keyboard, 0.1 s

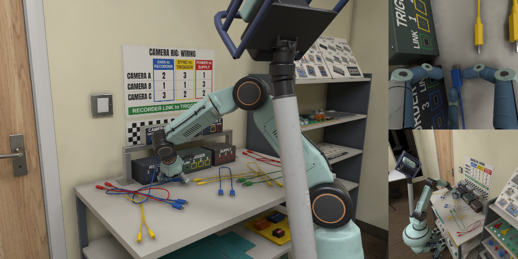R -72 434 1150, 14 75 65, -17 66 -73, 37, tips 0 -27 132, 23 13 132, -23 13 132. Base. Camera 1296, 0 20 98, 100 0 0

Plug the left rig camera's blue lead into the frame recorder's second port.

> d4 f1 s6 k1
